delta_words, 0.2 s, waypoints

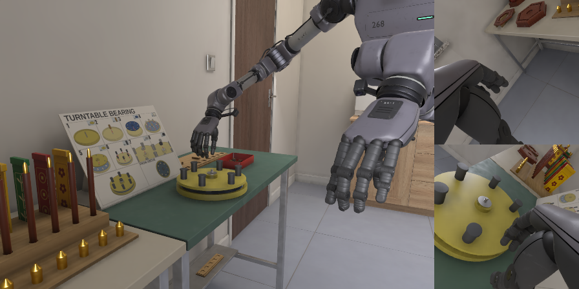R -30 266 1179, 0 100 0, -47 0 -88, 41, tips 15 19 125, 23 75 126, 5 75 126, -13 75 122, -34 75 109. L 213 156 451, 0 100 0, 79 0 61, 96, tips 15 12 123, 26 -105 124, 5 -106 125, -16 -106 122, -40 -102 103. Base. Camera 360, 0 19 98, 100 -1 0

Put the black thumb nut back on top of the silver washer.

R left 6 down 18 away 46 cw 1 close 1t500500500i500500500m500501500r500500500l500500500 L right 0 tipaway 0 B500500500
